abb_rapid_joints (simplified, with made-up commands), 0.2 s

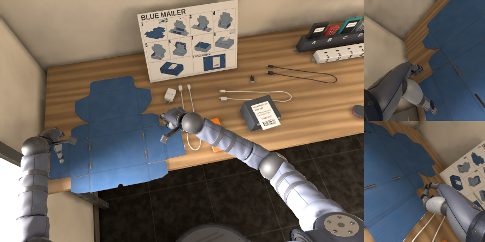R joints 43 12 -46 86 19 -77 31, 616 -30 839, 1 0 -100, 97 24 0, 0, tips 33 78 95, 29 110 121, 5 40 64, -10 38 59, -22 38 55. L joints 65 43 -63 56 63 -56 3, 694 410 846, -9 11 -99, -99 10 10, 96, tips 15 12 123, 21 -106 124, 4 -106 125, -13 -107 122, -28 -104 102. Torso joints 674. Base. Camera 189 93 1777, 42 -16 -89, -37 -93 -1
T_ROB_R: MoveAbsJ [43.4,11.8,-45.9,86.4,19.4,-77.2,31.4], v10, fine, tool0;
T_ROB_R: g_MoveTo 0.0;
T_ROB_R: Set_thumb [33.2,77.9,94.5];
T_ROB_R: Set_index [29.1,109.9,121.3];
T_ROB_R: Set_middle [5.3,40.0,63.7];
T_ROB_R: Set_ring [-10.1,37.9,58.8];
T_ROB_R: Set_little [-22.1,37.5,55.0];
T_ROB_L: MoveAbsJ [64.6,43.5,-62.9,55.7,62.7,-56.2,2.7], v10, fine, tool0;
T_ROB_L: g_MoveTo 96.0;
T_ROB_L: Set_thumb [15.1,12.0,123.1];
T_ROB_L: Set_index [21.1,-105.7,124.2];
T_ROB_L: Set_middle [4.0,-106.2,125.3];
T_ROB_L: Set_ring [-12.5,-106.9,121.5];
T_ROB_L: Set_little [-28.1,-104.4,102.2];
Set_torso [674.1];
Set_base [0.0,0.0,0.0];

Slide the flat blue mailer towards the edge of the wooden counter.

T_ROB_R: MoveAbsJ [41.9,11.9,-46.3,85.6,18.5,-75.2,31.6], v100, fine, tool0;
T_ROB_R: Set_thumb [33.3,78.1,94.8];
T_ROB_R: Set_index [29.1,109.8,121.4];
T_ROB_R: Set_middle [5.3,40.0,63.6];
T_ROB_R: Set_ring [-10.2,37.9,58.7];
T_ROB_R: Set_little [-21.4,36.9,55.5];
T_ROB_L: MoveAbsJ [63.1,43.3,-62.9,55.5,62.2,-54.5,3.1], v80, fine, tool0;
